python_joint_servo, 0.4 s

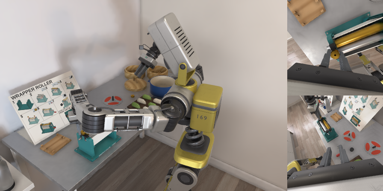R joints 75 70 -43 134 -77 72 10, 360 -148 1179, 39 59 -71, 84 -55 -1, 24. L joints 108 46 -114 93 -78 80 -5, 481 246 1011, 0 0 -100, -74 -67 0, 27. Torso joints 453. Base. Camera -200 998 1794, 36 -78 -51, -91 -41 -1
right.servo_j([1.309, 1.229, -0.753, 2.345, -1.338, 1.254, 0.167])
right.gripper.move(0.024)
left.servo_j([1.890, 0.808, -1.983, 1.622, -1.355, 1.389, -0.088])
left.gripper.move(0.027)
torso.move(0.453)
base.move(0.000, 0.000, 0.000)

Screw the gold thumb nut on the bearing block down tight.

right.servo_j([1.311, 1.228, -0.752, 2.344, -1.337, 1.256, 0.168])
left.servo_j([1.859, 0.818, -1.936, 1.622, -1.377, 1.413, -0.964])
left.gripper.move(0.021)
